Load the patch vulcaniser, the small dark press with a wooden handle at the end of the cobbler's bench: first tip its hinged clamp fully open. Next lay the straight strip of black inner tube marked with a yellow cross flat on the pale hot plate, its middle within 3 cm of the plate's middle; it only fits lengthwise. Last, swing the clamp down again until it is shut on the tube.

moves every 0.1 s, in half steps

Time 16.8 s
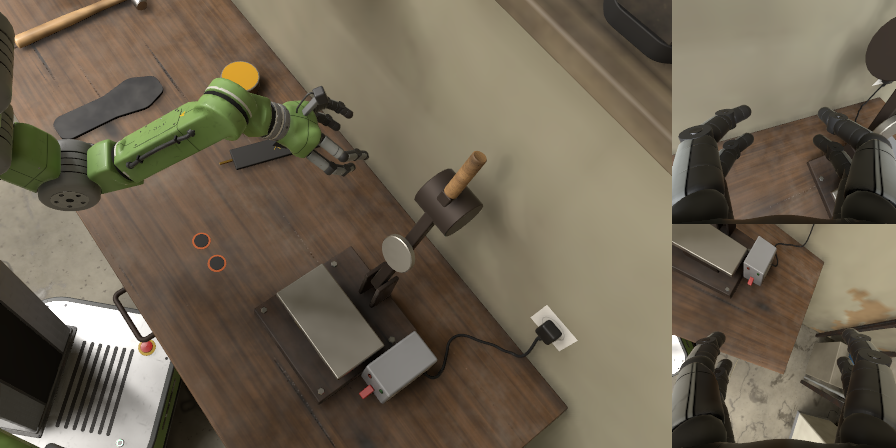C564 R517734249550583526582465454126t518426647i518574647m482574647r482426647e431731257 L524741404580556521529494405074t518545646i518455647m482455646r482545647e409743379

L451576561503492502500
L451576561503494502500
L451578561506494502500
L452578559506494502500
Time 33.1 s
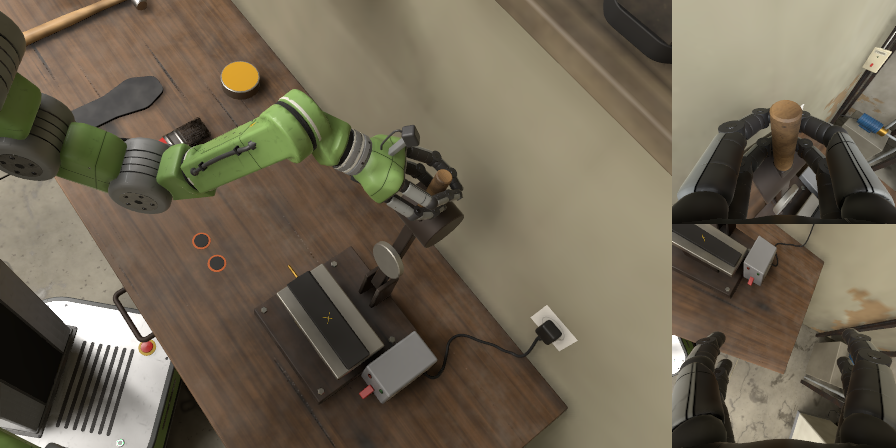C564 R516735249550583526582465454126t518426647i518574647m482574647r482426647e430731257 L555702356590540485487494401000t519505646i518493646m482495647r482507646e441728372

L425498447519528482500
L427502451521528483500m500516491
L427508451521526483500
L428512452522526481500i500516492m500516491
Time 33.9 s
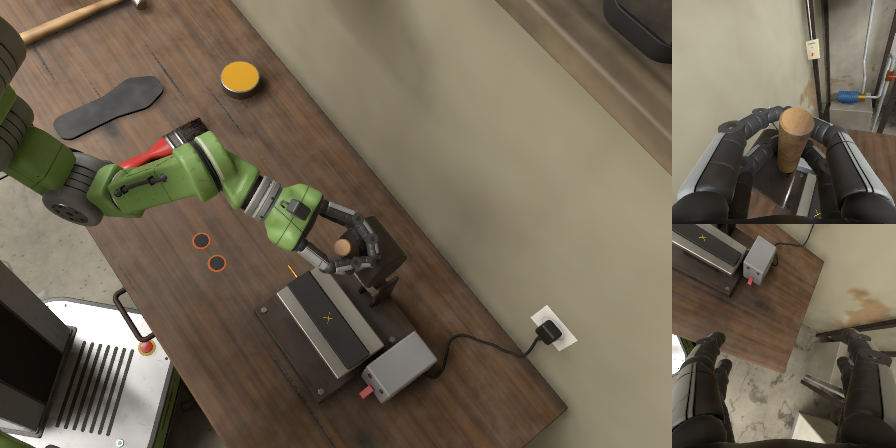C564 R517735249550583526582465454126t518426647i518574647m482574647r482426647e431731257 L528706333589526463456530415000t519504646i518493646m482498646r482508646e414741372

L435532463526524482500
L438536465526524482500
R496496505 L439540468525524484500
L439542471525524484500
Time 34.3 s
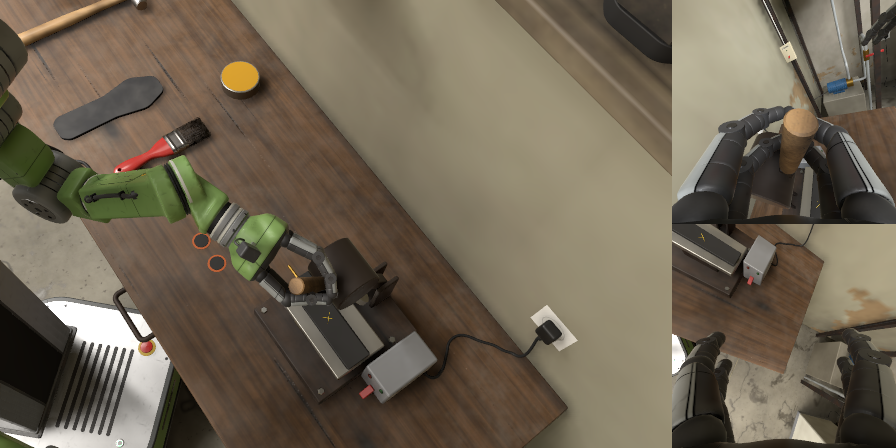C564 R517735248550583526582465454126t518426647i518574647m482574647r482426647e431731257 L513715322585523452448553434000t519505647i518494646m482498646r482509647e401745375

L442546473526524482500
L443548476528524484500
L446552478528524484500
L448554482528524484500
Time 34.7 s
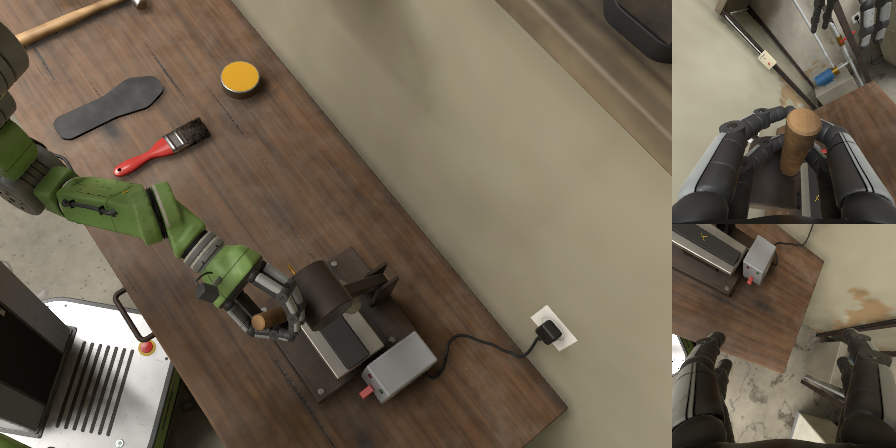C564 R517735248550583526582465454126t518426647i518574647m482574647r482426647e431731257 L503727312580524444447571455000t519506647i518495646m482498646r482509647e391746380

L448556485528524486500
L450558487528526486500
L453560489528526486500
L455562490527526488500
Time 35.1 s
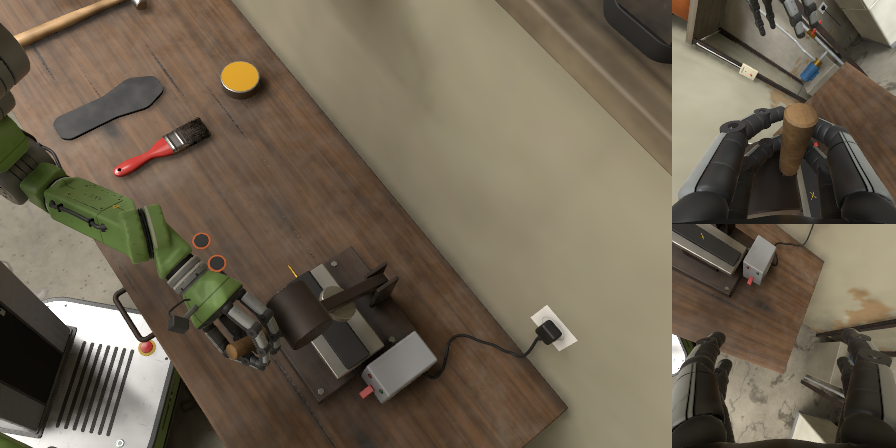C564 R517735248550583526582465454126t518426647i518574647m482574647r482426647e431731258 L494741306574529439450584479000t519507647i518496645m482498646r482509647e384747385

L459564491529526489500
R496496505 L463566489529526489500i500513493
L466568492529524492500
L468570496529524492500
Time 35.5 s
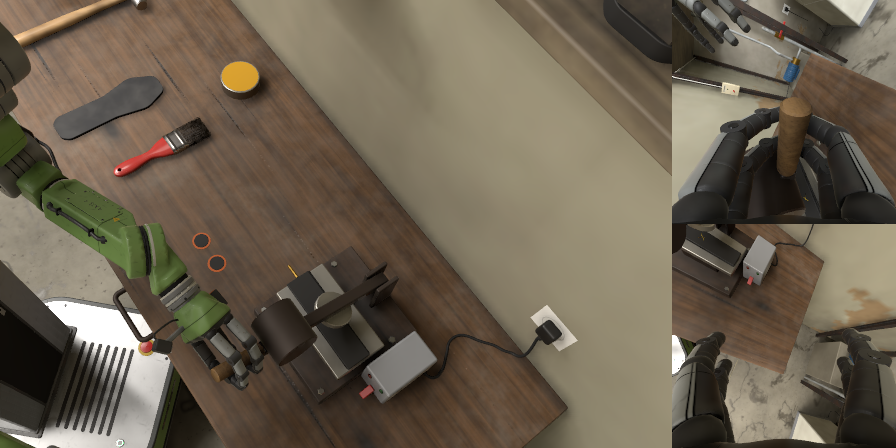C564 R517735249550583526582465454126t518426647i518574647m482574647r482426647e431731258 L487759302566537435456589506000t519508648i518496645m482498646r482509647e382747387

L474566498528524494500
L478564499526522495500
L483552499522520497500
L487542500518516499500
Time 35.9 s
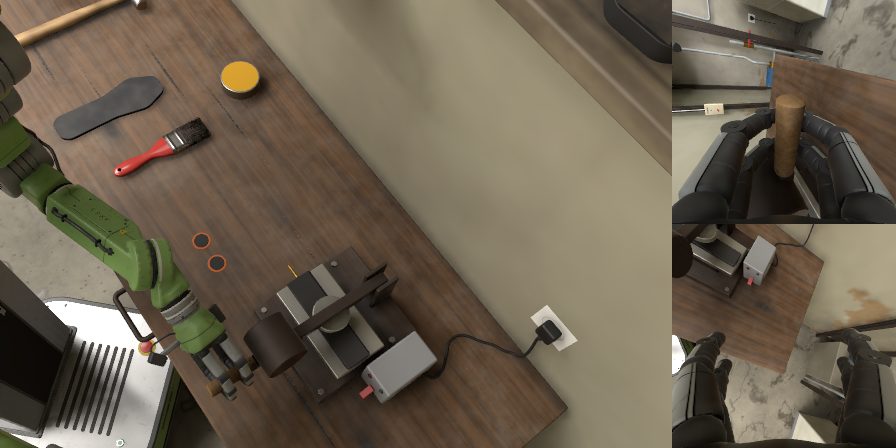C564 R517735249550583526582465454126t518426647i518574647m482574647r482426647e431731257 L483776300558548434463588530000t519509648i518497645m482498646r482507646e383748387

L492524501513510500500
L493512502509508502500
L495494504506506502500
L495488504
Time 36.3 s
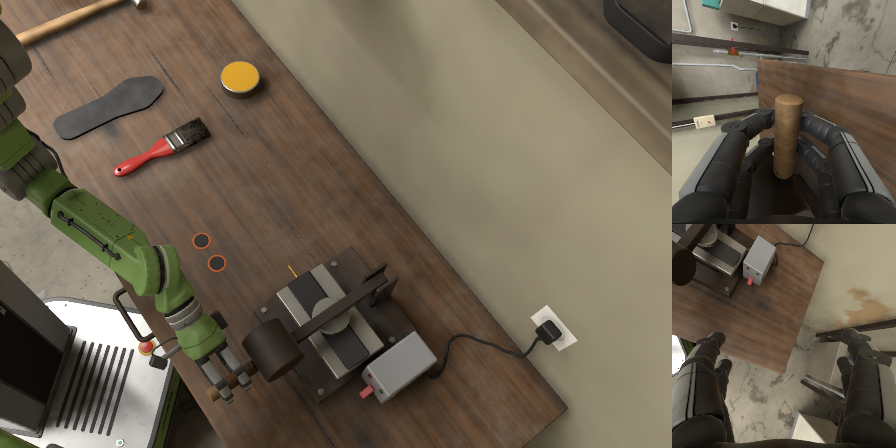C564 R517735249550583526582465454126t518426647i518574647m482574647r482426647e431731257 L482783300554553435465585540000t518509648i518498645m482497646r482507646e384748386

L496488502502502501500
L496492502502502501500
L496490502502502501500
L496490502
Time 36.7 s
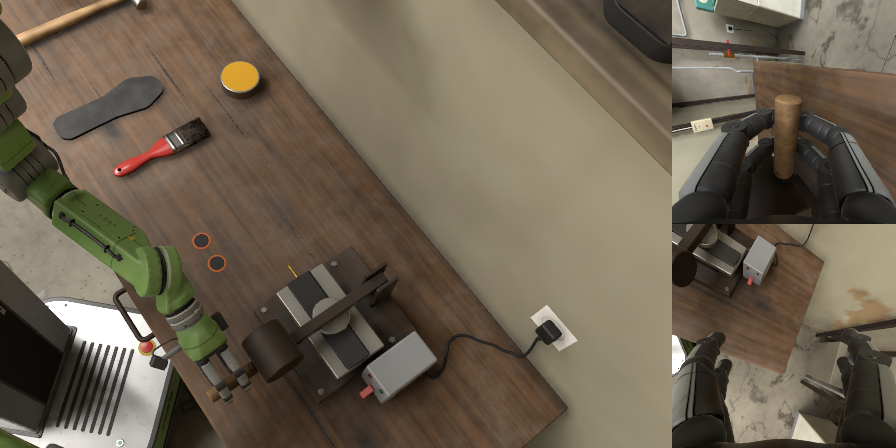C564 R517735249550583526582465454126t518426647i518574647m482574647r482426647e431731257 L482785300553555435466584543000t518510648i518498645m482497646r482507646e385749385

L496490502500500500500
L496492502503502500500
L496492502
L496494502502502501500
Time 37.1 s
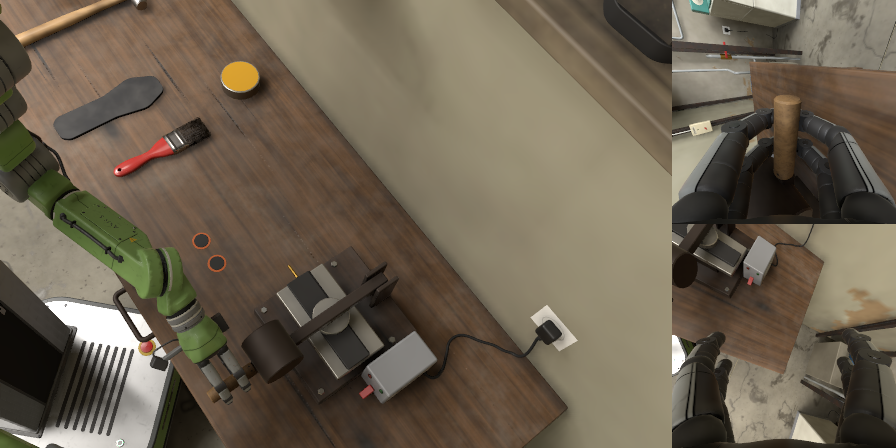C564 R517735249550583526582465454126t518426647i518574647m482574647r482426647e431731257 L482786300553556436467583545000t518509648i518497645m482497646r482507646e385749385

hold
hold
Lt500486493i500511494m500515492r500485493
L499496502t500493497i500506497m500508497r500493497
L498494503t500501500i500501500m500501500r500499500
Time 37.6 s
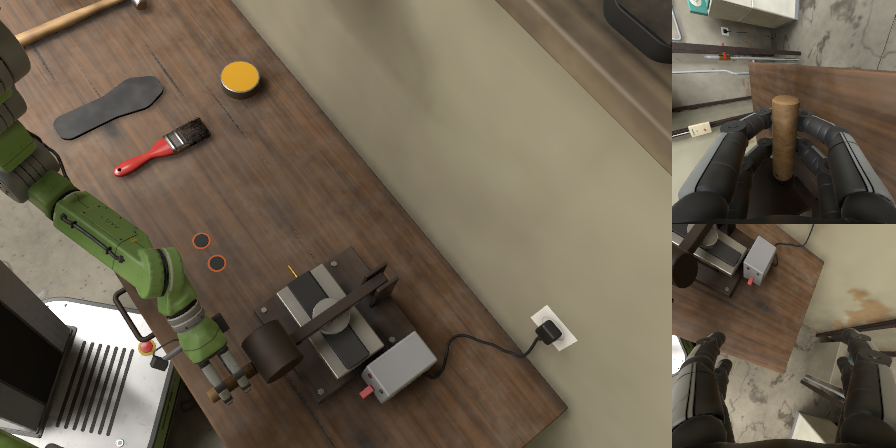C564 R517735249550583526582465454126t518426647i518574647m482574647r482426647e431731257 L482786300552557436467582546000t518508648i518497645m482496646r482507646e386749385

L492490507i500499500m500499500r500501500
L489486511t500502500i500499500m500499500r500501500
L484480521t500501499i500498499m500499499r500502499
L478470529t500501499i500499499m500499499r500502499
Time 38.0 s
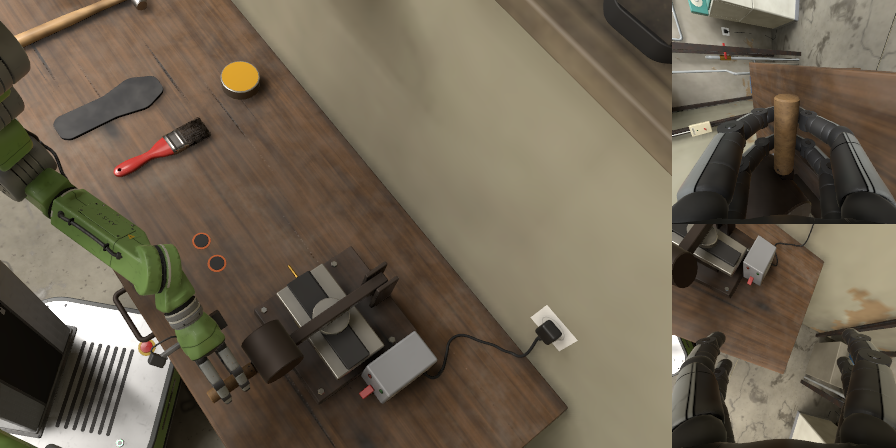C564 R517735249550583526582465454126t518426647i518574647m482574647r482426647e431731257 L481785301552557436467582546008t518514649i518490647m482490648r482513648e384748386

L468454538t500504497i500494498m500493497r500506498
R492494507 L461438548t500507496i500489497m500489496r500508496
L463426548t500509495i500483497m500483496r500512496
L472434536t500515499i500480500m500481500r500517499
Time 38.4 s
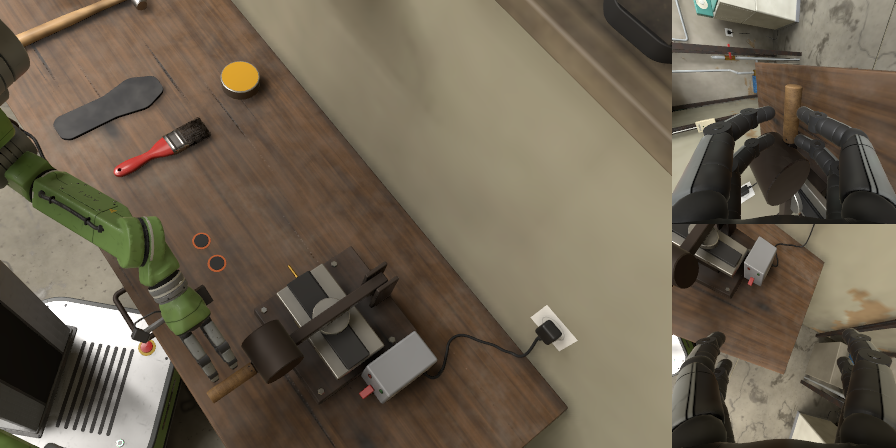C564 R516734250550582526582465454126t518426647i518574647m482574647r482426647e430731258 L474773310552556436467583546028t518524646i518479645m482479645r482523645e375745390

L484440523t500516500i500481501m500482501r500518501e483496502
L493452515t500514501i500484501m500485501r500515501e491500498
L495462509i500490501m500490501r500509501e497500498
R499498502 L495468506e498498499
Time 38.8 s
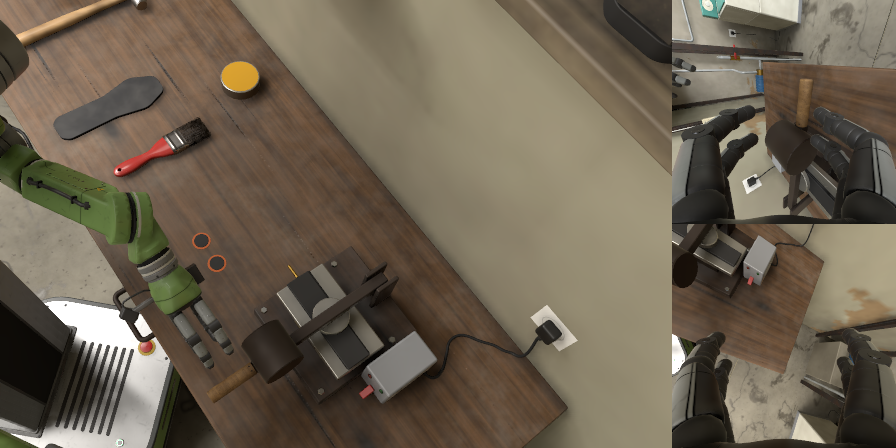C564 R517735249550583526582465454126t518426647i518574647m482574647r482426647e431731257 L472763314552557436467582546066t518541646i518459646m482459646r482542646e373744390

L495480506r500501500e501498498
Le501500498
hold
hold
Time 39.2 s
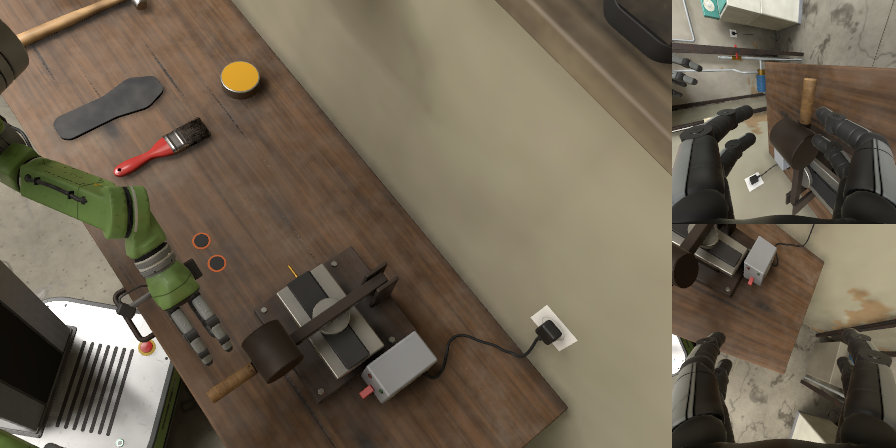C564 R516735249550583526582465454126t518426647i518574647m482574647r482426647e431732257 L471760314552557436467582546069t518543646i518457647m482458647r482543647e373744390

hold
hold
L500500500
hold
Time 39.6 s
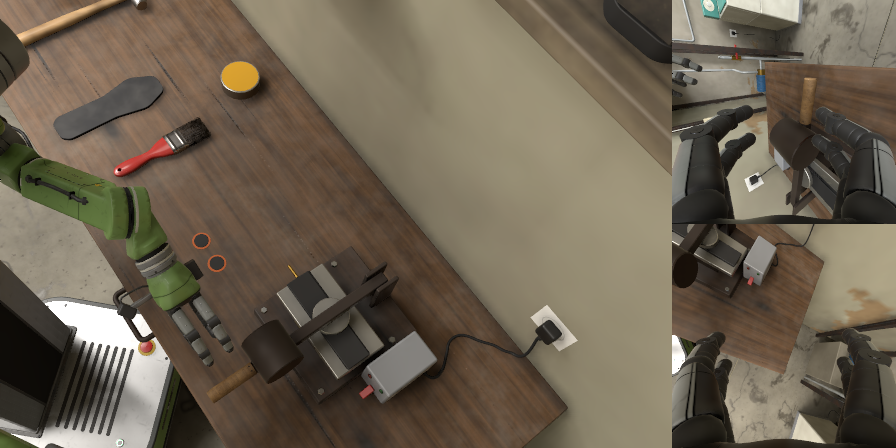C564 R517735249550583526582465454126t518426647i518574647m482574647r482426647e431731257 L472761314552557436467582546069t518543646i518457647m482458647r482543646e373744390

hold
hold
hold
hold
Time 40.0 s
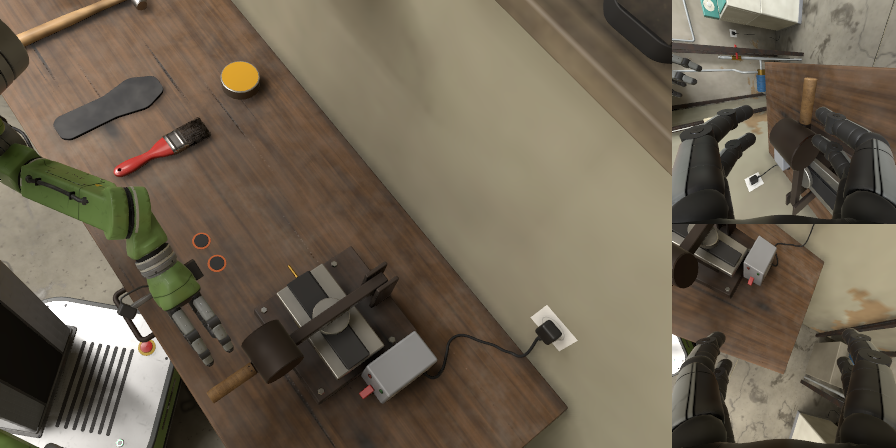C564 R517735249550583526582465454126t518426647i518574647m482574647r482426647e431731257 L472761314552557436467582546069t518543646i518457647m482458647r482543646e373744390

hold
hold
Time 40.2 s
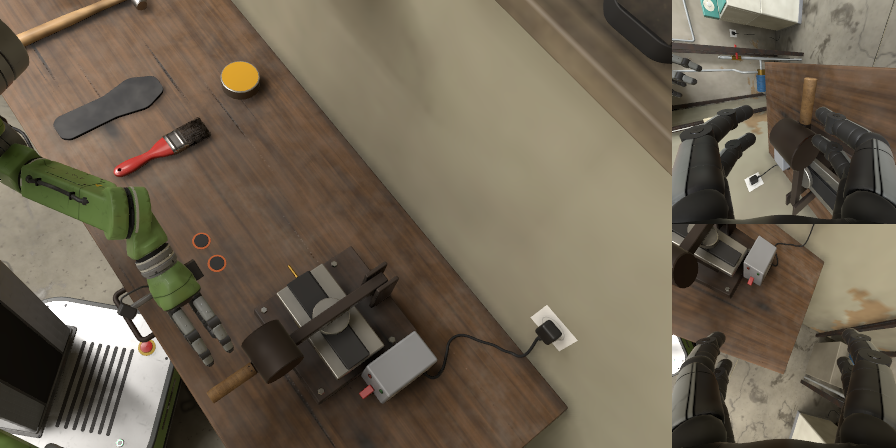C564 R517735249550583526582465454126t518426647i518574647m482574647r482426647e431731257 L472761314552557436467582546069t518543646i518457647m482458647r482543646e373744390

hold
hold
hold
hold
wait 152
done
